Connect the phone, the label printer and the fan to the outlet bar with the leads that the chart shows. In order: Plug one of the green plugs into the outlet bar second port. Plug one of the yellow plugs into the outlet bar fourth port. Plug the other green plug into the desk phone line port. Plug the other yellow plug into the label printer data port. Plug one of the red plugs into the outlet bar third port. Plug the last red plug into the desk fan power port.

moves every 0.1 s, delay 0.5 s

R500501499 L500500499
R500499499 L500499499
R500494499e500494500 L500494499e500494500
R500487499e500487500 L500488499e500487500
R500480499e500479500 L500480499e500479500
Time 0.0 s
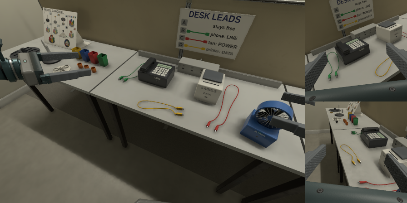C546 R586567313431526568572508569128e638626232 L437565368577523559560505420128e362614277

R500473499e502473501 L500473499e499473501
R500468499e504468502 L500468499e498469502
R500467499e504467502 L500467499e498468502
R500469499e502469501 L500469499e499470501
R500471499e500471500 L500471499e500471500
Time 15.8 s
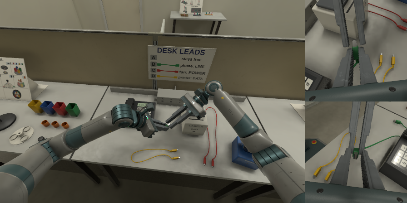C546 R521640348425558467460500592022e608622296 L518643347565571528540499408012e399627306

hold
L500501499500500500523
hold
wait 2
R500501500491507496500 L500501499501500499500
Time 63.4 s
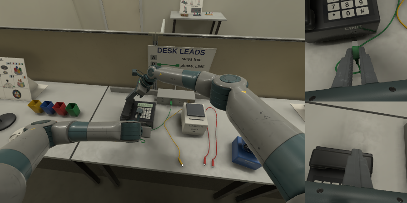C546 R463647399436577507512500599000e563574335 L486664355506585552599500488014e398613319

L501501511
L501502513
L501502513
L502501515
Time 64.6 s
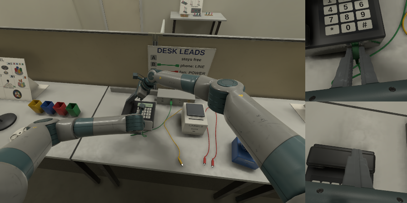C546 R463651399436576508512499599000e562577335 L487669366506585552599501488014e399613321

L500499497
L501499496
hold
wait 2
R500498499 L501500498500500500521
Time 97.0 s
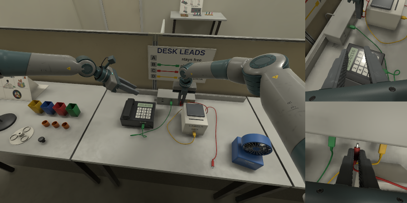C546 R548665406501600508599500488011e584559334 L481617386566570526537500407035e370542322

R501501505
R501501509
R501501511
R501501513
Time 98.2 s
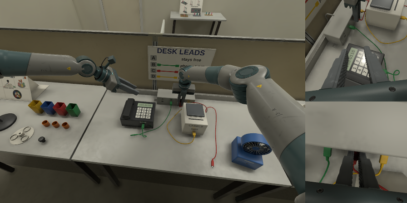C546 R549670410501600506599500488011e578566335 L481617387566570526537500407035e370542323

R500500499
R500500497
hold
hold
hold
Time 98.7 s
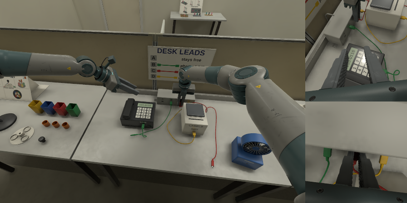C546 R549670410501600507599500488011e578567335 L481617387566570526537500407035e371543323

hold
R500500498499500500524
R500499499
R500490499500500500500
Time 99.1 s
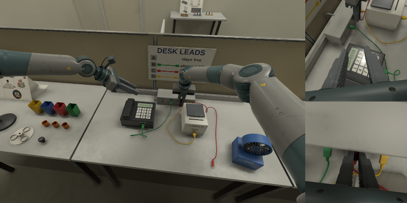C546 R549670409501600509599500488011e580564334 L481617386566570526537500407035e370542322

R500479498
R501462497500497500500
R501448496500493500500
R501439494500485500500
R501438491500476500500e521455495
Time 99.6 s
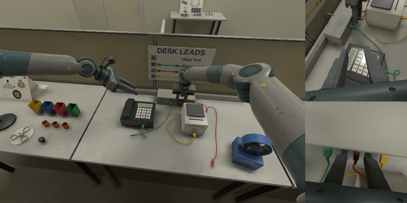C546 R549670409501600508599500488035e580564334 L481617386566570526537500407035e370542322

R503447486500469501500
R505458481499464501500
R507468477499462500500
R508474475499461500500
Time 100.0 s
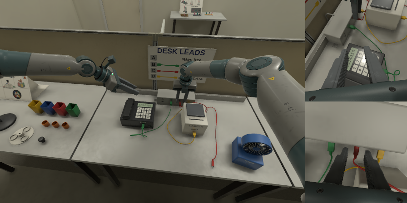C546 R549660409501600509600500491035e584557334 L481617386566570526537500407035e370542322

R508477475500461500500
R509478474500461501500
R509480473500461500500
R510481473499461500500
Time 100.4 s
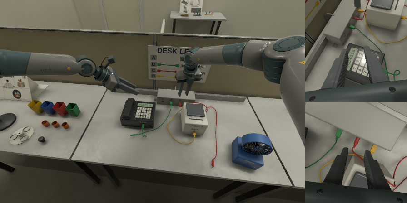C546 R549642405498600509598500521035e592543332 L481617386566570526537500407035e370542322

R510485472499461500500
R510489470499461500500e524493486
R511494468499461501500
R511497467500461501500
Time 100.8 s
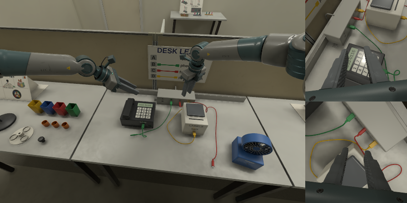C546 R552633398495600507579500561035e602537328 L481617386566570526537500407035e370542322

R512499466500461500500
R512500466500461500500
R512500466499461500500
R512501467499461500500
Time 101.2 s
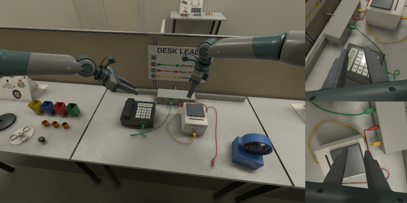C546 R555628389492600504546500589035e611535323 L481617386566570526537500407035e370542322

R512503467499461500500e519503487
R512505467500461500500e517503488
R512508468500461500500e516502488
R512510468500461500500
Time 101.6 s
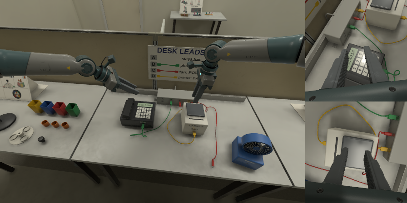C546 R558627379491600501504499600035e619534318 L481617386566570526537500407035e370542322

R512513469499461500500
R511514469499461500500
R511515470499462500500
R511513472500464500500
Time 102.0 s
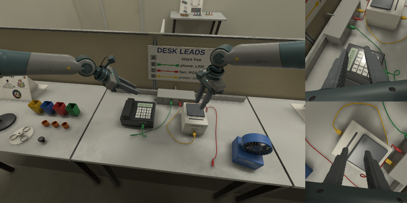C546 R562628367492600497456499590035e627535313 L481617386566570526537500407035e370542322

R509512477500470500500
R507509482500477500500
R504506489500486500500
hold
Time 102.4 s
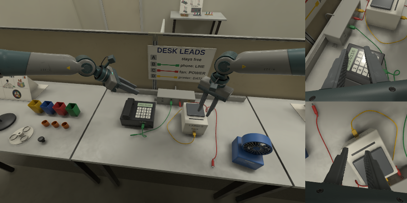C546 R566631358494600494425500567035e631537310 L481616386566570526537500407035e370542322

hold
hold
hold
B499500500
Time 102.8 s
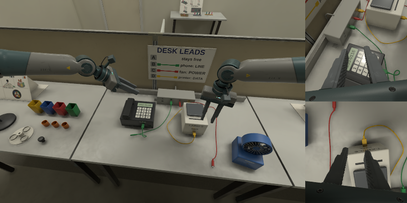C546 R569635350497600492406500534035e635540307 L481616386566570526537500407035e370542322

B492496500
B479490500
B466483500
B457479500
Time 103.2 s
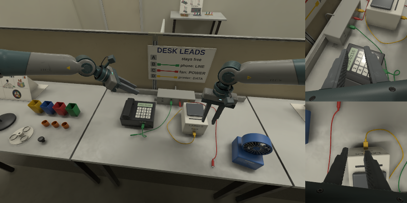C546 R569635350497600492405500531035e635540307 L481616386566570526537500407035e370542322

B454478500
B457479500
B467484500
B480490500
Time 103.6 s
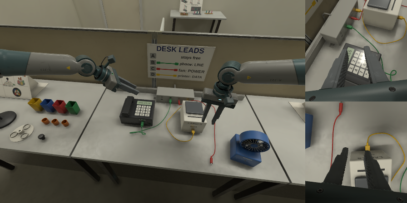C546 R569636349497600491405500531035e635540307 L481617386566570525537499407035e370542323

hold
hold
hold
hold
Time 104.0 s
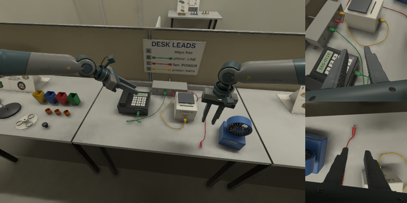C546 R569635350497600492405499531035e634540310 L480616387566570526537500407035e369542325

hold
hold
hold
hold
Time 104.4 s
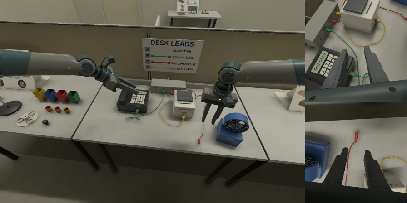C546 R569636350497600492405500531035e635540306 L481617387566571526537500407035e371542322

hold
hold
R500507499
R500515500
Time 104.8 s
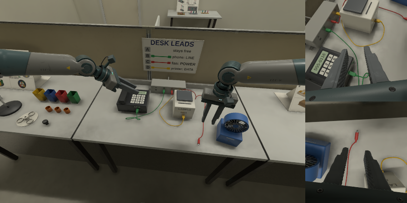C546 R569635350497600492405500531035e635540307 L481616387566570526537500407035e370542323

R500526500
R500534500500499500500
R500539500
R500539499
R500534499
